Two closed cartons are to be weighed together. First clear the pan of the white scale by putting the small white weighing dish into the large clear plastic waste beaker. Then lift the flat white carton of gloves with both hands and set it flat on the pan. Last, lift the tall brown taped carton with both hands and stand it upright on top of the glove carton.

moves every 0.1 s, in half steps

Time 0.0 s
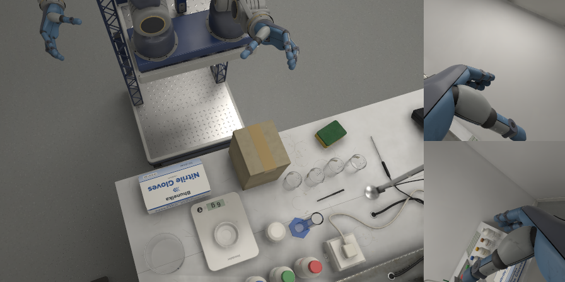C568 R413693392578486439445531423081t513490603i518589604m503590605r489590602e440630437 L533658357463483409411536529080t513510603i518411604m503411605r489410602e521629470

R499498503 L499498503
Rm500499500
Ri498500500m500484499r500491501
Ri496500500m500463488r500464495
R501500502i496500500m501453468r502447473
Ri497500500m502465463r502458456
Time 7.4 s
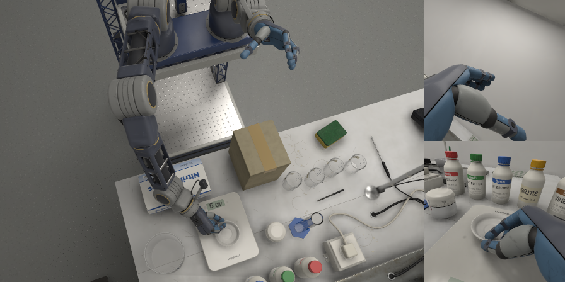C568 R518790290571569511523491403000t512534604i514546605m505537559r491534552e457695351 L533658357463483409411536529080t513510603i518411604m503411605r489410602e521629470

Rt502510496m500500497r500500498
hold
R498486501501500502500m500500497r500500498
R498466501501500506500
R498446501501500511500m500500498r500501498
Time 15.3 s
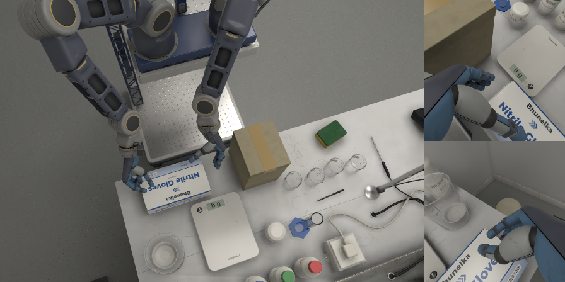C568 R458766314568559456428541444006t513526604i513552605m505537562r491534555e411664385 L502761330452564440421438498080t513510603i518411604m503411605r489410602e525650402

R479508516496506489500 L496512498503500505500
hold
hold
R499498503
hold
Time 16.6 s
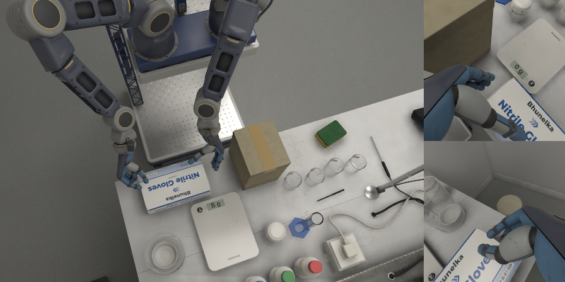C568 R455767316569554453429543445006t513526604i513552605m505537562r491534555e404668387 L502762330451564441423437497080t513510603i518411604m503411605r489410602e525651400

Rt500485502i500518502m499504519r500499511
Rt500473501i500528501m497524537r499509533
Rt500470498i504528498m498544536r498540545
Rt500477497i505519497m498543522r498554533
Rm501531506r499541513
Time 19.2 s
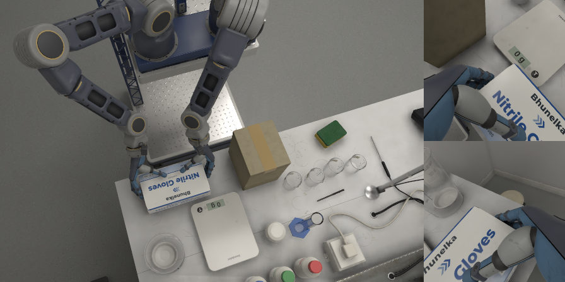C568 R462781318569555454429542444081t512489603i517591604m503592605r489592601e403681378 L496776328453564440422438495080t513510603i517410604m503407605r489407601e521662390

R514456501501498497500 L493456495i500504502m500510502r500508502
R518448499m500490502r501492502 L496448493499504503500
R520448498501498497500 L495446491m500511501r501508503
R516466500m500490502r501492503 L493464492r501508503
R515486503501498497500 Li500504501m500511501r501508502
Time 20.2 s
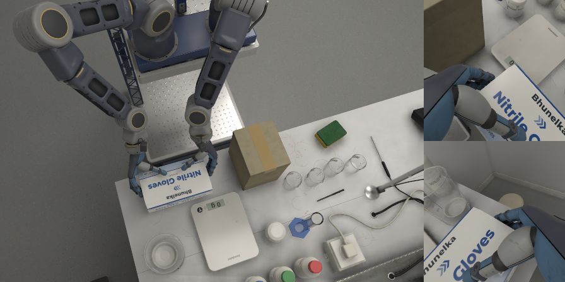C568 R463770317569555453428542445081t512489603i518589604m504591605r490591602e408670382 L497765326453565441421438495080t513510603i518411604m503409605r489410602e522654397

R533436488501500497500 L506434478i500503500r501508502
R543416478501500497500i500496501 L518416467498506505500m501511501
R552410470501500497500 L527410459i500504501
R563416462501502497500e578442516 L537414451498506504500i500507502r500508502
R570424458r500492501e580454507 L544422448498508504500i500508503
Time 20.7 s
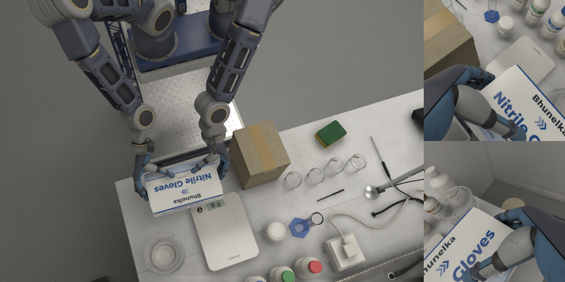C568 R471750309567556451426542448081t512489603i518588604m503590605r490590602e425653387 L506746318451565442421439498080t513511603i518413604m504411605r490410602e534649403

R577434454500500496500 L551434441i499509503
R585444447498502497500m500489502 L557446435498506504500i499508502m499510502
R590464444 L561464433498508504500
R594482442501500497500 L564482431r500506501
R591512446501500497500 L560512436497506506500i499506501m500508501r500505501
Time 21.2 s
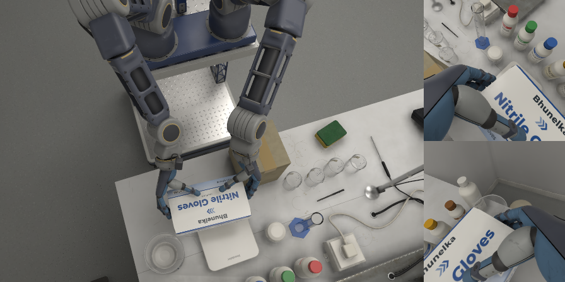C568 R490739293565556448424542450081t512489603i518588604m503590605r489590602e447649382 L526735300449565444421439501080t513511603i518415605m503412606r490412603e549656400

R585540452500500496500i500495501 L552542443
R567566464r501493502 L536568454498504504500i499506501r500504501
R550582479i500494501e507576432 L519582469i499508502m500507501r500504501
R536584491i500493502m500489501e499576441 L502586483i499509502r499503501
R527578499501498497500i500492502e497570451 L493582492m499507501
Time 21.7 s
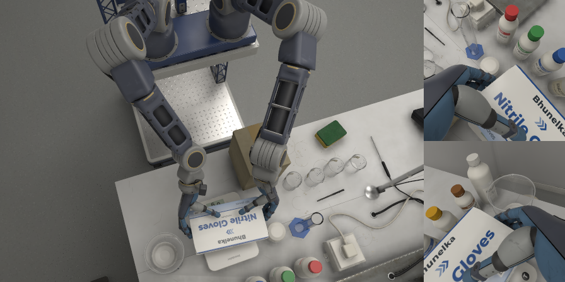C568 R502758283564555447424542451081t512489603i518588604m503590605r490589602e452666365 L538754290447565445421438502080t513511603i517415605m504412606r490411602e556672390

R520570503i500491502e498564460 L489572497
R518562504i500490502 L485562497i500509502m500506501r500503501
R516552505i500489502r500494502 L483552498
R516540505i499488503m500491501r500495502 L483542498i500510502
R516530505 L483532498r500503501
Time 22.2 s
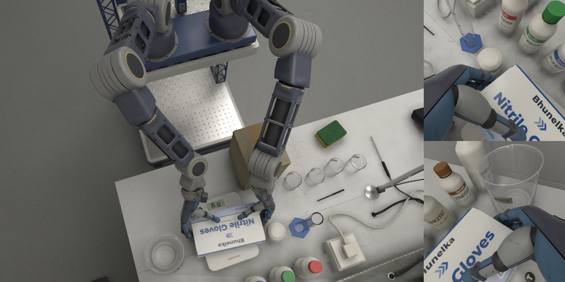C568 R502775283564556447423542452081t512489603i518586605m503588605r489588603e451680357 L539770290448565445421438502080t513511603i518414605m503411606r489411602e556681385

R517522506r501496501 L483522498
R517510506i500489502m500492501 L483512498i500511502m500506501
R516500505r501497501 L481502499498504504500
Rm500493501 Li499511502
Ri499490502m500494501 Lr500502500
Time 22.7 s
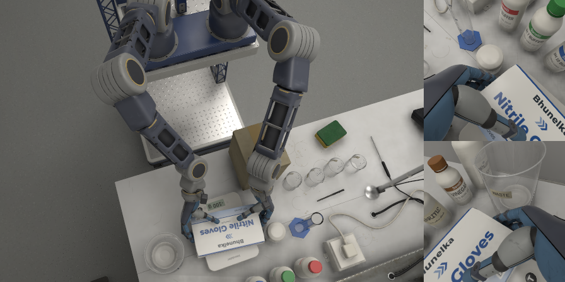C568 R502778283564556447423542452081t512489603i518585605m504588606r490588603e451683356 L539774290448565445421439503080t513511603i518415605m504411605r490411603e555682384

Rr500498500
R517498506500496496500m499495501r499498500 L483498498m499505500
R510498506i498489502r499499500 L489496501
R499496503i498489502 L498496504r500501501
R491494500m499495500 L506494503
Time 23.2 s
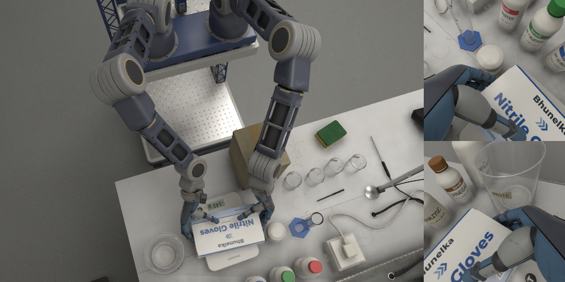C568 R502778283564555447424542451081t512489603i517583606m503587606r489588603e450683356 L539774290447565445421438503080t513511603i517416605m503412605r490411602e556682384

R486496499m500497500r500501500 L512494505m500503501r500499500
R487490498m500501500r500502499 L510490506m500500501
R493482499m500505499 L505484504m500496500
R498464504i500498500m500505499 L505464504i500502500m501496499
R498446505i501500500r500501500 L504442507r500499500
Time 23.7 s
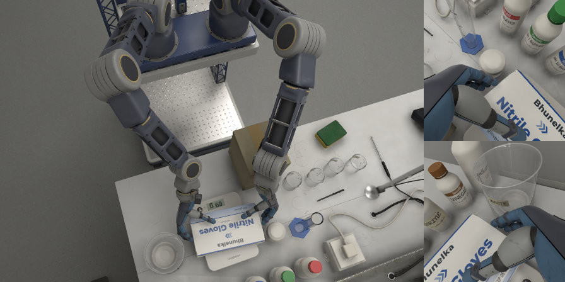C568 R499774282566554448425543451080t513489603i516576607m503588605r489589602e448679358 L542770291446564445422437504079t513511603i517424607m503412606r490411602e559681387

R502434520500494496500i501501500m500502500 L512426521497502502500i501493499m500498500
R505432541502488492500i501510498 L523418537491502505500i501490499m500499500
R511438560502484487500i501511498 L531416554487504505500i501490498
R523448572501482486500i500510498e454464536 L532418565485504506500i500493498
R530456577501482486500e456472532 L533424571485506506500
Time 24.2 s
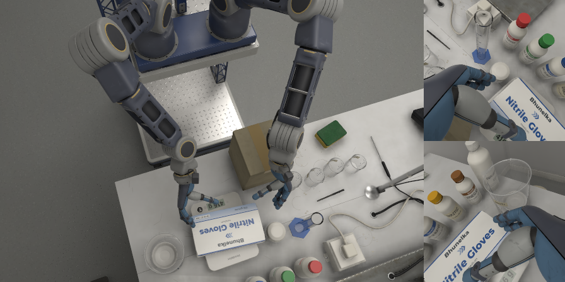C568 R503758295575549456434550443081t513489603i518588605m503590605r489590602e441665368 L548748301442556441425435511080t513511603i518413605m503410605r489410602e566664403

R534458580501482486500e462476531 L535428574485506506500
R538460582501480486500e465480527 L535434581483506507500
R540462583503480485500e468484525 L533442587481506506500
R540462583503482485500e472488523 L530456593481506506500
R541464585501482486500e472490520 L525470601482506508500
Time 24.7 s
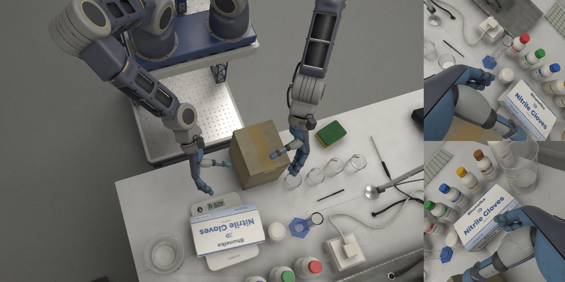C568 R514747317588538471453559434081t512489603i517588605m503590605r489590602e432660376 L557732324436543436430434526080t513511603i518411604m503410605r489410602e574651430

R541462585501480486500e473494518 L521488605482508508500
R541462585501480486500 L516508606482508508500
R538466579502482487500 L508526599483506507500e512496562
R534468573502484487500 L502536589485504506500e507498537
R522478547501490490500 L499528558489504504500e508504518
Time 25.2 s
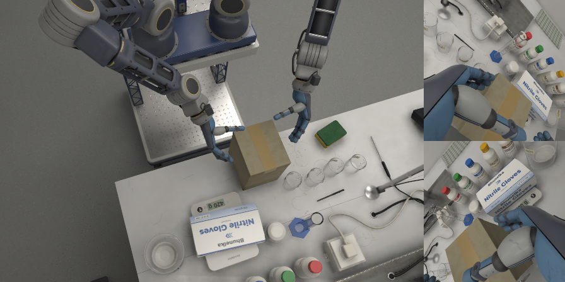C568 R525737340595527487472564429081t512489603i517588605m503590605r489590602e426658380 L560734351430528434436435541080t513511603i518411604m503410605r489410602e578648450

R509490520 L499510523e506506506
Le504504502
hold
hold
hold
L498500501
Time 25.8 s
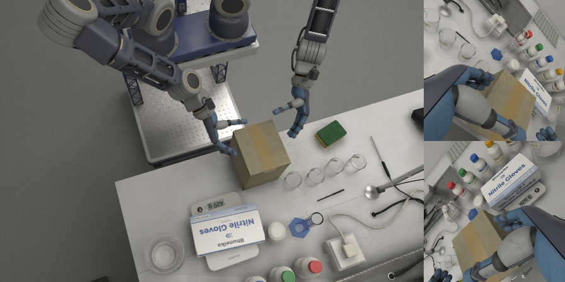C568 R526736342596525489474565428081t512489603i517588605m503590605r489590602e426658380 L560736353429525434437435543080t513511603i518411604m503410605r489410602e579648451

hold
R498498501500498500500
L498498501
R498498501500500500500
R499500503
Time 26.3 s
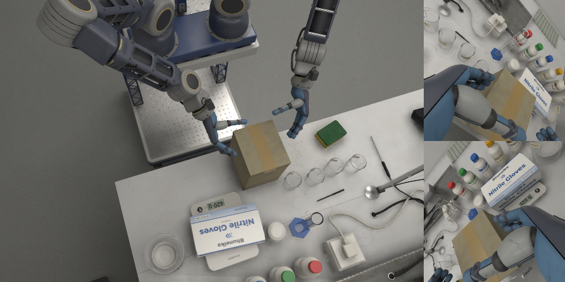C568 R526736342596525489475565428081t512489603i517588605m503590605r489590602e426658380 L560736353429525434437435543080t513511603i518411604m503410605r489410602e579648451

hold
R499498503
hold
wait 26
R505528504 L498528501
R509558504500502500500 L496558500e513520446
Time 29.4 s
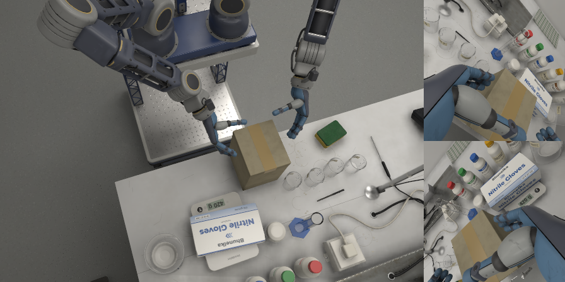C568 R526739342596525489475565428081t512489603i517588605m503590605r489590602e426661378 L560739353429525434437435543080t513511603i518411604m503410605r489410602e579649448

R509566504 L492566498e517528442
R508556507 L491556500e517528449
R514540508 L486538499e509520458
R518524508 L479522496e496510465
R522510510 L475510493e489502472
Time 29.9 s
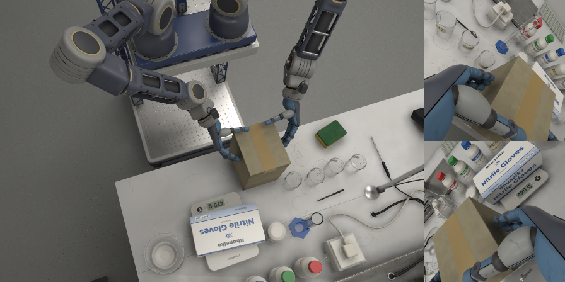C568 R530752343596525489474565429081t512489603i517588605m503590605r489590602e429675366 L557752352429525434437435543080t513511603i518411604m503410605r489410602e582655435

R522500510 L475502493e487496477
R518498508 L479498496e488496484
R517498509m500497501 L482498496m499503501e494500490
R514498508r500497501 L482498496499502503500m499505502r500503500e501504493
Ri500499500m499494502
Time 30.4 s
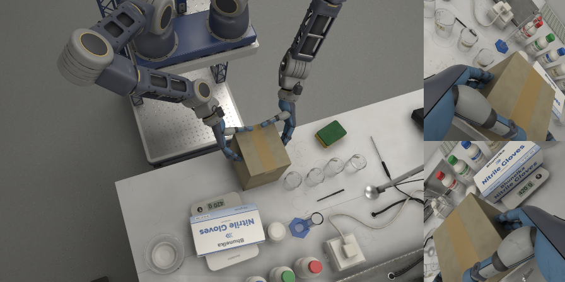C568 R533753344595527486472564429081t512489603i518590604m504594604r490593601e433674364 L555752351431527433435436541080t513511603i518409603m504406604r490407601e579654432

Rm499493502 Li500503501m498507502r499505501
Rm499492502r499495501 Lm498509503
R511496507 L486498499i500504502r499506502
R511488507i500499501m498491503 L486490499m498510503
R512478509m499490503r499495502 L483480498i500505502m498511503r500506502
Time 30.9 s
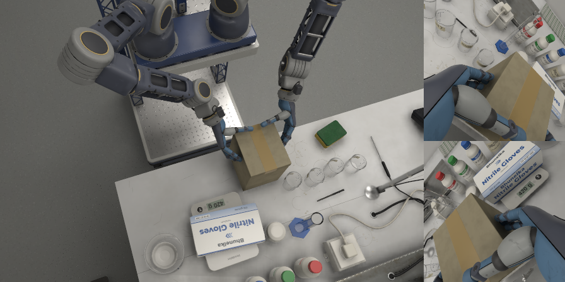C568 R533752344595527486471564429081t512489603i518591604m503595604r489593601e433673365 L555751351431527433435436541080t513511603i518410604m503406604r489408601e578653432

R509464508i500498501r500494502 L482466496m499512503
R507454508i500496501m500487503 L481456495m499513503r500507502
R505448504m500486503r501492503 L477450492m500514502r501507502
R504448502500496496500i500495502m501485503 L476450491498506504500i500505501m500515502
R506464503m501484503r501491503 L477466492r501507502
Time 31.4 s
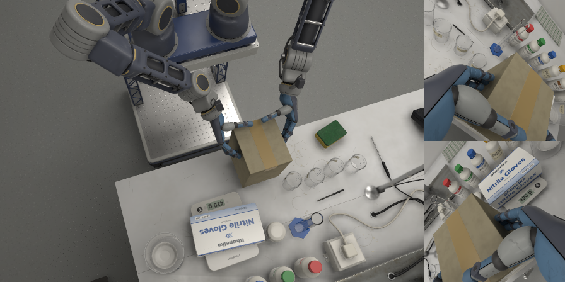C568 R531741343595528486471564429081t512489603i518591604m503594604r489592602e432662374 L553741350431527433435436541080t513511603i518411604m503407605r489410602e572646438

Rm501483503 Li500504501m500515502
Rm501483502r501491502 Lm500515502r501506502
R514494508i500496501m501483502 Lm500516502
Rm500482502r500491502
R512492509m500483502 L481494495m500517503
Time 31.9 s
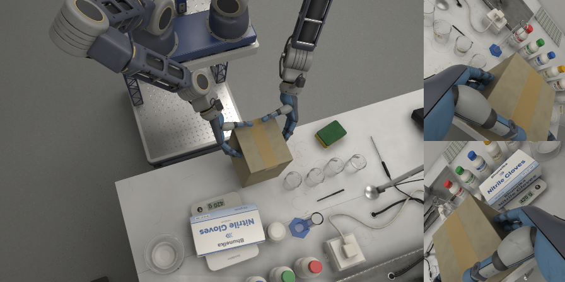C568 R530740342595528485470564429081t512489603i518588604m503592605r489590602e432660375 L553740350431528433435436540080t513510603i518411604m503408604r489410602e571645439

R504470500502496495500m500483502 L472470484e506502510
R494442485i500498501m501482502 L462442469498508504500i500505501m500518502e496492518
R485430465502498495500i500498501 L452432449498510504500i500506501e494494506
R478434446502500495500 L447436431496510505500i500507502m500519502e501504486
R478446432i500499500m501482502 L445446416497510506500i500509503r501505501e507514464
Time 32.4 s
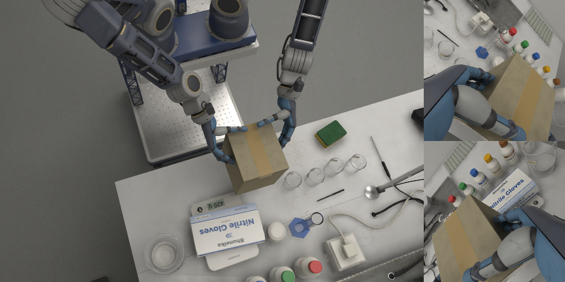C568 R523727331594528482468564430081t512489603i518587605m503591605r489590602e430650387 L546727338429528435436436542080t513510603i518413605m503409605r489411603e568643441

R480458424499498494500m501481502r501493501 L445458407498510505500i500510503r501504501
R481470421499500494500i499500500 L445470403498510504500i500508502
R484480419502498495500r500494501 L446480402496510505500m500517502r501502501
R488488417502498495500i499501499 L449488402496510505500r501501500
R490492418i499501499m500481501r500495502 L452492403
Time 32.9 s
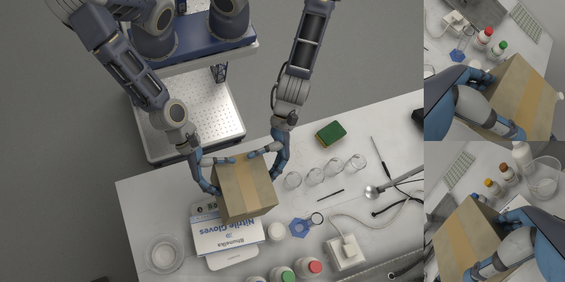C568 R514722306594527479466564431081t512489603i518587605m503591605r490589602e432649387 L538722313426528439438436545080t513511603i518415605m503411605r490413603e568649424

R492498426500496496500 L453496409498508504500r501500500
R495502434500496496500i500503499 L455502420m500516501
R501510444502496495500m501481502r500496501 L460510433r500499500
R504518454 L461516444
R509524472r500497501 L467524461r499499499
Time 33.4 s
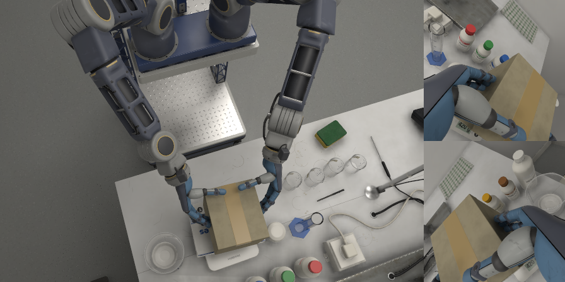C568 R508726288593528478465564432081t512489603i517589604m503590605r489589602e435656378 L532726294426528440439436546080t513511603i518416606m503411605r490412603e566659408

R512528489 L472528479m500515501r499499499
R516524500 L476524491i499507501r499498499
R519518505 L479520496
R521508509m501480501r501497501 L478510498r500499500
L478500498
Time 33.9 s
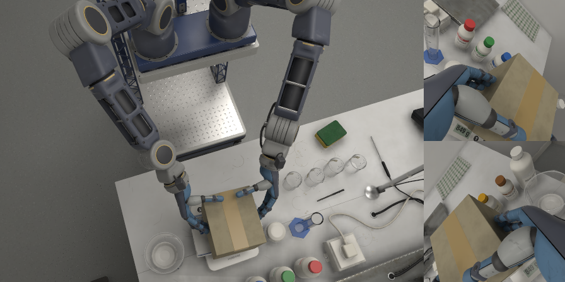C568 R507732287593528478465564432081t512489603i517589604m504589605r490589603e433661373 L532732292426528439438436546080t513511603i518417606m504413605r489410602e563662403

Lm500513502
Rr499498500 Li499506501m500512502
R521496509 Li499507501
R514494508m499481502r499499500 L485494502m500511502
R504492507 L495492503i499508502
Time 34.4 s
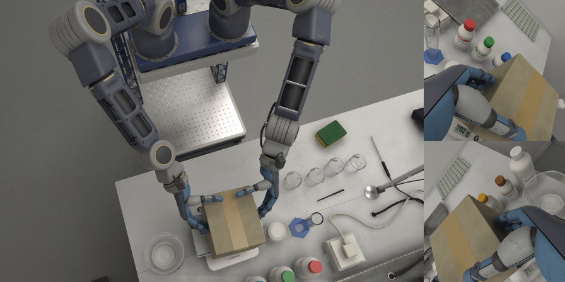C568 R507732287594528478465564432081t512489603i517589604m504588605r490588603e433662373 L532732293425528440439436546080t513511603i517418606m504413606r489410602e564662403

R492492502m499482502r499500500 L507492505m500510501
R481492499m500485501r500502500 L520492507m500508501
R474488499m500491500 L527490510m500504500
R466484501m500502500 L531484514i501496499m500495499
R451474512m500514499 L534474531i501489498m500491499
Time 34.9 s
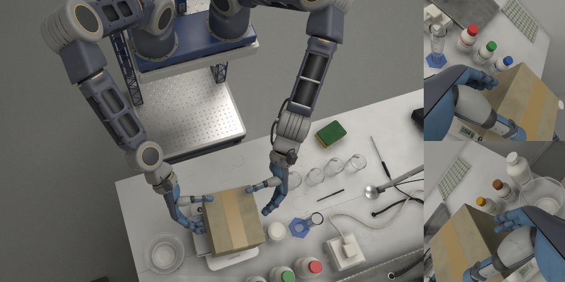C568 R500730286595526480468565431080t512489603i517589604m503575607r490590603e428662375 L538729295424526441441435547078t513511603i517422607m503418606r489410602e573665407

R435464528m500515498 L539464552i501488497m500491499e542488557
R432462555m500511498 L526462575498502501500i500492498m500494499e527468572
R438468577 L507468593i500496499e508452578
R447476592 L488476601
R454482597m500501500 L479484604
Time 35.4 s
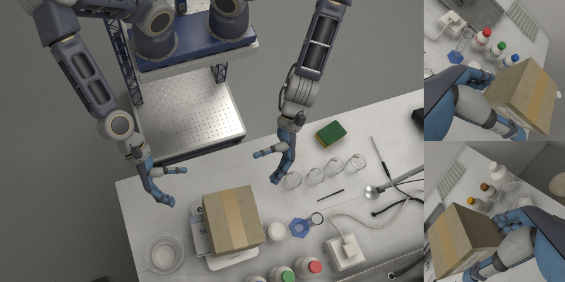C568 R483722305595526480468565431081t512489603i517589604m503589605r490590603e415654393 L541722318424525441441435548080t513511603i518411604m503410605r489410602e577655426

R463486585 L479488588
R473490566 L482490565
R487494537500500500500 L489494538
R496496514
R499498503
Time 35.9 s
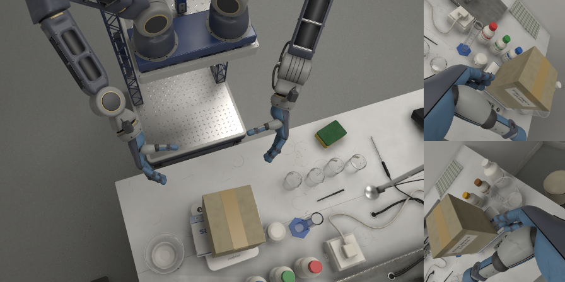C568 R479720316594526480467565431081t512489603i517589604m503589605r490590603e408651406 L538720330423525441441435548080t513511603i518411604m503410605r489410602e573647437

L499498503
hold
hold
hold
hold
